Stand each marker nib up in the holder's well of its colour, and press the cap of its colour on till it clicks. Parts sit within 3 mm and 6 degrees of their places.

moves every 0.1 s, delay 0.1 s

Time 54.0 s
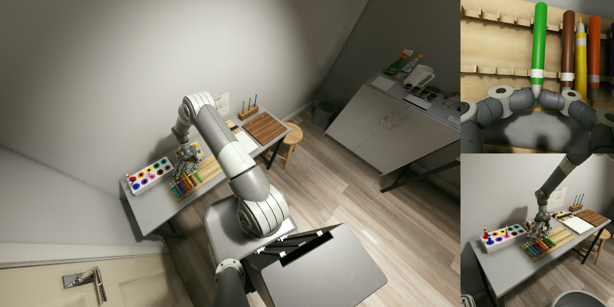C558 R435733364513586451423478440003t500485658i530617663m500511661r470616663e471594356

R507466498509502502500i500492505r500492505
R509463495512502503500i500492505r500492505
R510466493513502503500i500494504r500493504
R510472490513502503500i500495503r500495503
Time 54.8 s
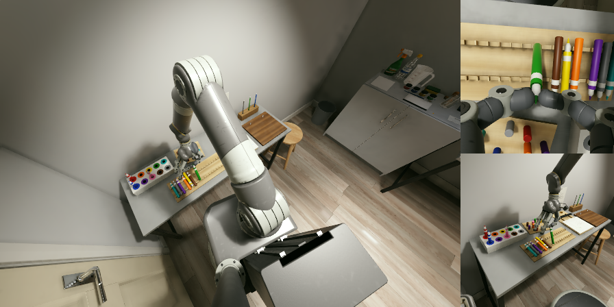C558 R442710358505598479421491439003t500485659i530603672m500511661r470603672e478558338

Ri500505497r500504497
R500500500i500506497r500504497
Rr500504498
Ri500502498
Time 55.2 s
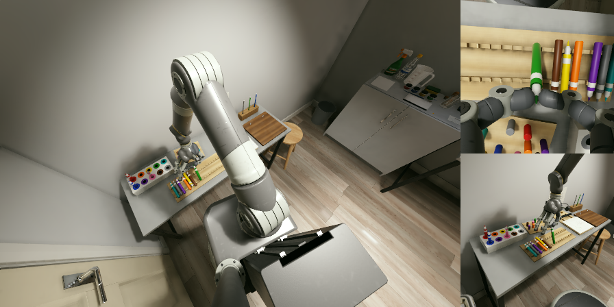C558 R443710357505598480422491438003t500485659i530609669m500511661r470608669e478557337

R499493500t500505497i500499500m500492496r500499501
R497483500501500500500t500506496i500496503m500491495r500493504
R486478502503500502500i500492505r500492505
R470478504506500504500i500492505r500492505
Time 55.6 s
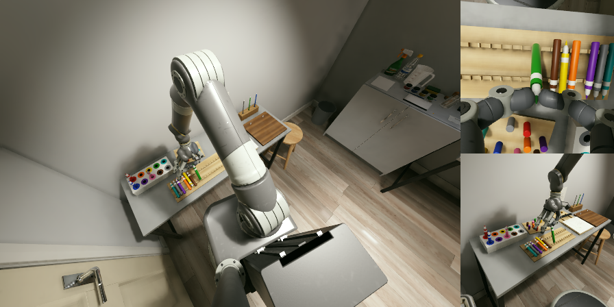C558 R441705357504598481422492438003t500485658i530607670m500511661r470605671e479553334

R458481506508500505500i500495502r500493503
R453485506509500506500t500507496i500496502m500490494r500496502
R452490507510500506500i500496502m500489494r500497501
R452493507510500506500t500508496i500495502m500488494r500497501
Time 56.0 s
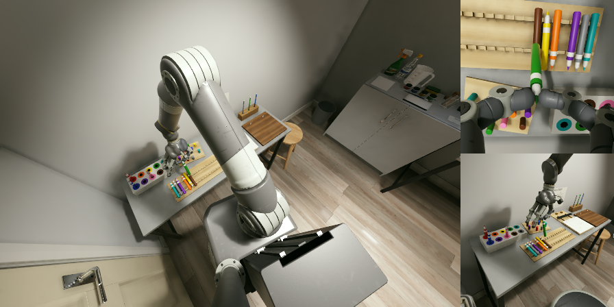C558 R422697361496600493422493437003t500485658i530600674m500511661r470598675e473551327

R451497507510500507500t500509495i500497501m500487493
R451499507510500507500t500510494i500498501m500485491e475508484
R451500507510499507500t500511493i500499500m500483490
R450500507510499507500m500482489
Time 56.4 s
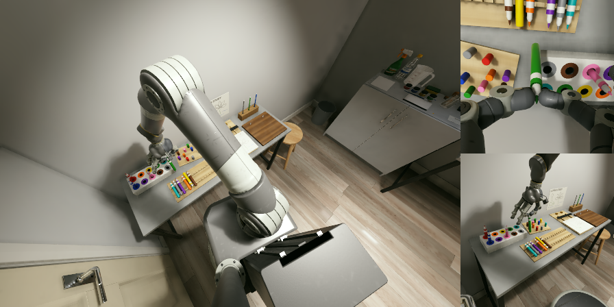C558 R400696364487599508423495436003t500485659i530596676m500512661r470595676e463555321

R453501507510500506500
R457501506510500506500
R466500504508500505500
R478500504505500504500
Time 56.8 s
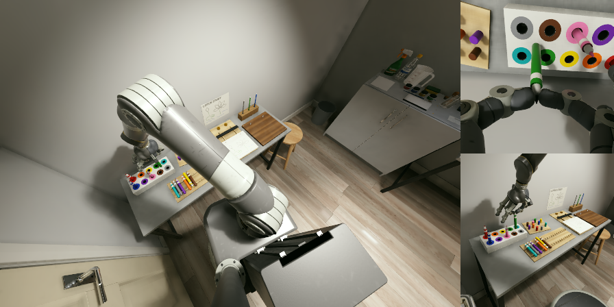C558 R380696367479595521424498436003t500485659i530594676m500511661r470595676e453561314

R489500503
hold
R500500500501500501500
hold
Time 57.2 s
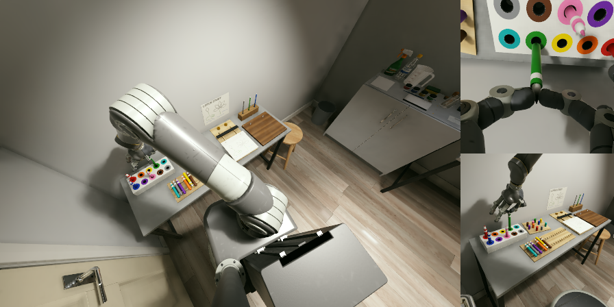C558 R375696368476594524423498436003t500485659i530594676m500511661r470595676e451562313

hold
hold
hold
R501505500500499500500
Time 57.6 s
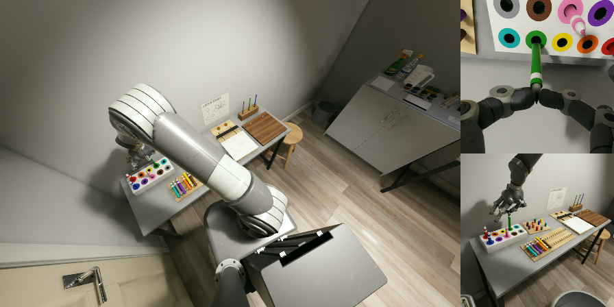C558 R375696368476594525423497436003t500485659i530594676m500511661r470595676e451562313

R502511500
R502513501
R500513501
R500517500
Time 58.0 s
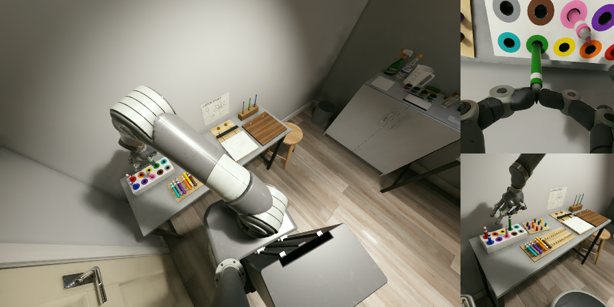C558 R376701368476594525424498435003t500485659i530595676m500511661r470595676e450565314

R500521499
R500518500t500510494m500485491r500499501
R500514500t500506496i500499500m500490494
R501508500t500502499i500499500m500496499r500499500
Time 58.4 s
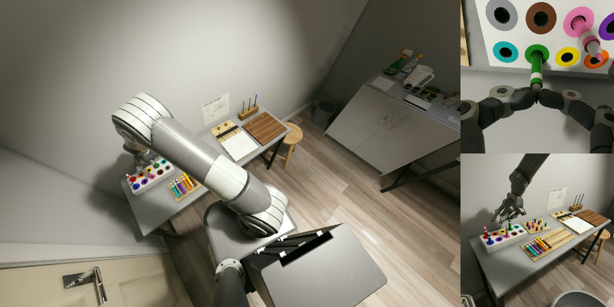C558 R376709368476594525424498435003t500485659i530594676m500511661r470594676e447570315

Rt500499500i500501500m500501500r500500499
R500500500t500498500i500501500m500502500r500501499
Rt500496500m500504500
Ri500505498m500505500r500506498
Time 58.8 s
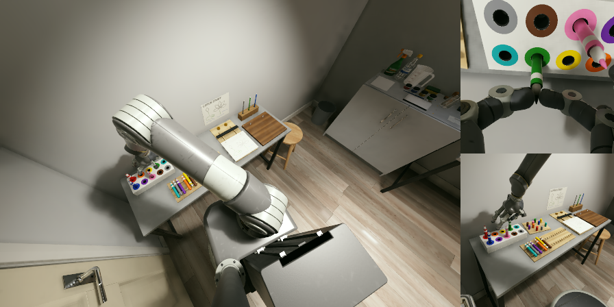C558 R376710368476594525424498435006t500484659i530595676m500513661r470594676e447571315

Rt500498499i500516492m500503499r500514493
R500498500t500500499i500517491m500501499r500517491
R500490500i500516490r500516490
R503484500498500500500i500514490r500515489
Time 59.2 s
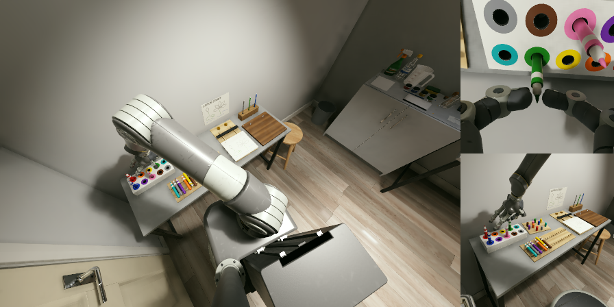C558 R376709368476594525424497435010t500482658i530612667m500516661r470612667e447569315

R515488498493499499500i500512491r500512491
R529497496488498497500r500508493
R537502495485497496500i500504497
R539504494483497496500i500503497r500501499e534499540
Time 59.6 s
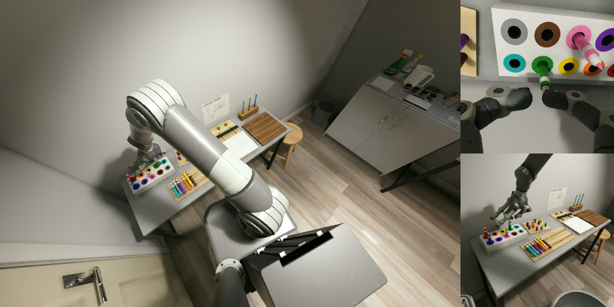C558 R386706366479597510426490434010t500482658i530623659m500516661r470621660e458565327

R540506494482497497500i500502498r500503497
R540507494482498497500r500503497
R541508494482498496500r500505496
R541510493482497496500
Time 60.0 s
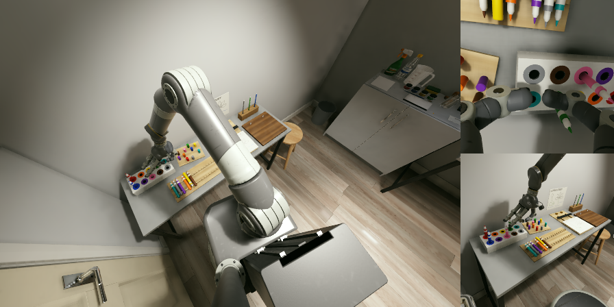C558 R404708363484597484427477435010t500482658i530625657m500516661r470620661e472567342

R540512493482497496500r500505496
R540514493482497496500r500503497
R540521493482497496500
R538526494483498496500
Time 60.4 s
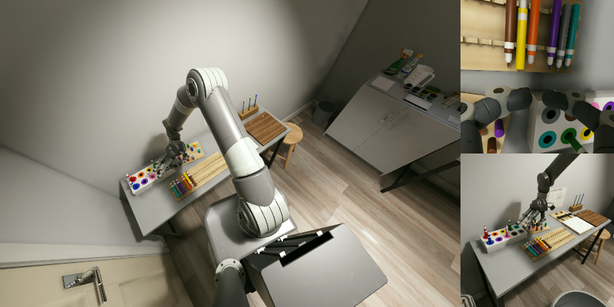C558 R422715359490591459429465439010t500482658i530625657m500516661r470624657e482576355

R531526495486498497500
R523522496490498498500
R514514497494499498500
R507508498497500499500
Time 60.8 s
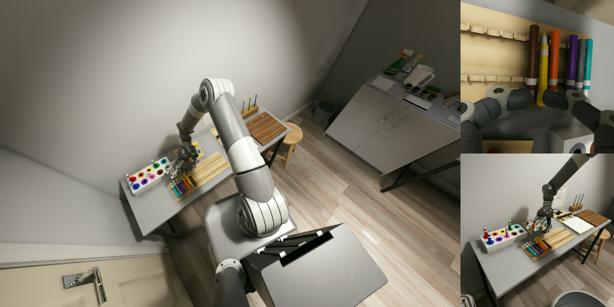C558 R432724357494583445429458444010t500482658i530625657m500516661r470625657e487588362

R503503499
hold
hold
hold
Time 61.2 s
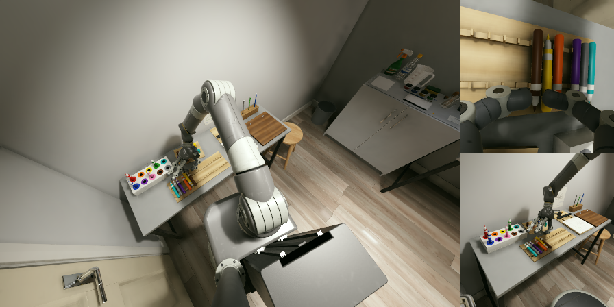C558 R433725357494583444429457445010t500482658i530625657m500516661r470625657e487589362

R494506503
R488513506500499499500
R487517505
R489516502
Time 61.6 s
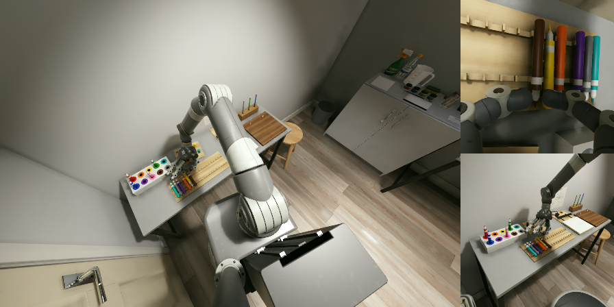C558 R429730358496582444429458444010t500482658i530625657m500516661r470625657e483595363

R493513499
R496510498
R498506498
hold
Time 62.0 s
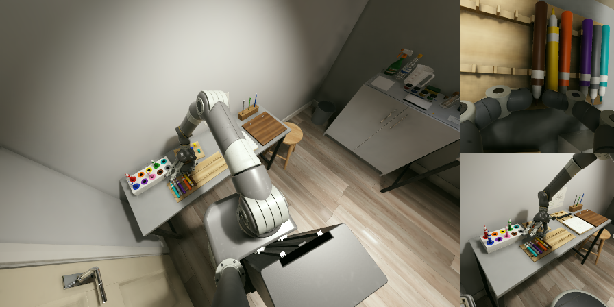C558 R427734358496583444429458444010t500482658i530625657m500516660r470625657e481599363

hold
Rt500504500m500495499
Rt500505500
Rm500495500
